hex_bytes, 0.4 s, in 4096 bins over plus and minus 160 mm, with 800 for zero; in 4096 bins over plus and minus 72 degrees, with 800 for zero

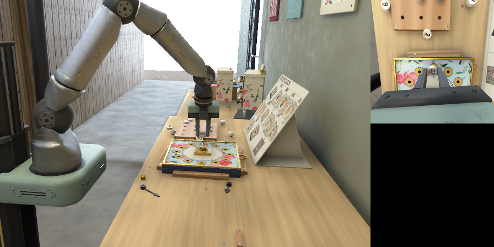R 75 378 1193, 3 98 20, 100 -3 0, 25. Base. Camera 453, 1 28 96, 100 -3 0

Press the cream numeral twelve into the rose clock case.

475B1C7938296827AAFFD800800800
